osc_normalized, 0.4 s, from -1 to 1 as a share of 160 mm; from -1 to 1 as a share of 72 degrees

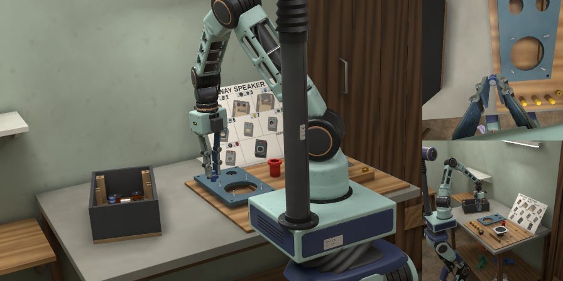R 450 96 134, 0 -1 -100, 19 -98 1, 16. Base. Camera -1165 812 796, 87 -39 -31, -43 -90 -7

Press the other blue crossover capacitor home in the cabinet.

[0.383, 0.513, 0.139, 0.001, 0.000, 0.132, 0.90, 0.000, 0.000, 0.000]
